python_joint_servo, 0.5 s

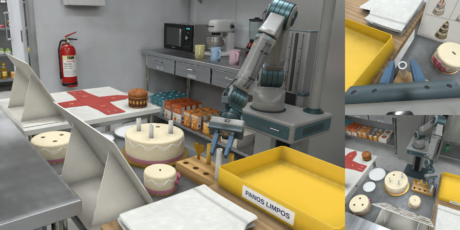R joints -43 41 -24 114 -30 -30 -145, 636 277 132, 68 41 -61, 52 -85 1, 34. Torso joints 512. Base. Camera 1356 993 557, -57 -77 -29, -81 59 2
arm.servo_j([-0.753, 0.713, -0.426, 1.984, -0.530, -0.526, -2.536])
arm.gripper.move(0.034)
torso.move(0.512)
base.move(0.000, 0.000, 0.000)

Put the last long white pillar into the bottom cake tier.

arm.servo_j([-0.753, 0.716, -0.426, 1.983, -0.528, -0.527, -2.537])
arm.gripper.move(0.000)
